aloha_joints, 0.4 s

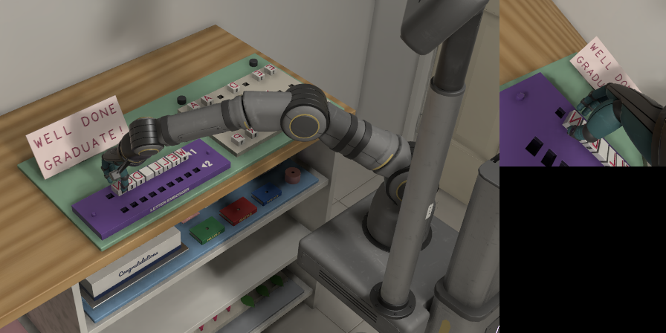R joints -45 51 1 59 -36 47 64, 532 397 57, 0 0 -100, 100 4 0, 29, tips 12 18 104, 18 60 105, 3 60 105. Torso joints 523. Base. Camera -519 987 1146, 55 -51 -66, -66 -75 3
[-0.788, 0.892, 0.025, 1.037, -0.635, 0.816, 1.111, 0.36, 0.012, 0.018, 0.104, 0.018, 0.060, 0.105, 0.003, 0.060, 0.105, 0.523, 0.000, 0.000, 0.000]

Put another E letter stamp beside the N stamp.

[-0.698, 0.821, 0.040, 1.091, -0.605, 0.793, 1.016, 0.53, 0.013, 0.011, 0.104, 0.018, 0.067, 0.105, 0.003, 0.067, 0.105, 0.523, 0.000, 0.000, 0.000]
